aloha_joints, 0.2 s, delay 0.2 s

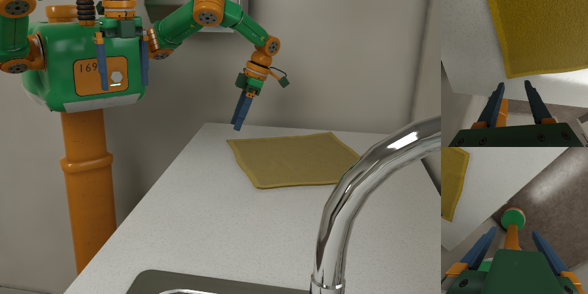R joints 128 8 -87 89 -52 98 -95, 279 5 1133, 0 0 -100, 0 -100 0, 80. L joints 121 7 116 103 51 75 -26, 232 336 971, -15 -32 -94, 90 -43 1, 44. Torso joints 825. Camera 1197 -338 1341, -79 51 -35, 54 84 0
[2.117, 0.130, 2.024, 1.802, 0.896, 1.316, -0.462, 0.55, 2.243, 0.148, -1.518, 1.562, -0.902, 1.710, -1.662, 1.00, 0.825]

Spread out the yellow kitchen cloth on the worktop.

[2.103, 0.135, 2.035, 1.809, 0.913, 1.293, -0.467, 0.55, 2.243, 0.146, -1.518, 1.559, -0.902, 1.710, -1.662, 1.00, 0.825]
